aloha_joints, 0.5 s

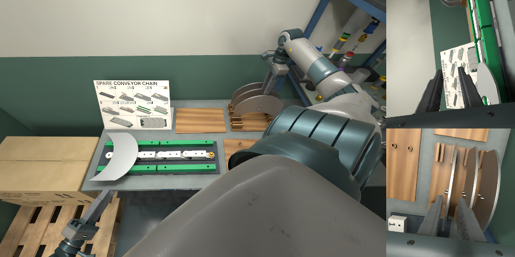R joints -21 65 36 81 -114 99 109, 337 -791 267, 1 2 -100, 74 -67 -1, 30. L joints 41 47 -106 93 48 45 85, 466 79 164, 39 -92 2, 0 -2 -100, 30. Torso joints 897. Base. Head -43 54. Camera 106 -52 852, 43 -40 -81, -68 -73 0
[0.721, 0.813, -1.858, 1.621, 0.843, 0.780, 1.480, 0.24, -0.363, 1.134, 0.635, 1.415, -1.994, 1.723, 1.904, 0.24, 0.897, 0.000, 0.000, 0.000, -0.750, 0.948]

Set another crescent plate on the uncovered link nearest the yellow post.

[0.721, 0.813, -1.858, 1.621, 0.844, 0.780, 1.480, 0.24, -0.378, 1.130, 0.642, 1.409, -2.011, 1.716, 1.900, 0.24, 0.897, 0.000, 0.000, 0.000, -0.750, 0.948]
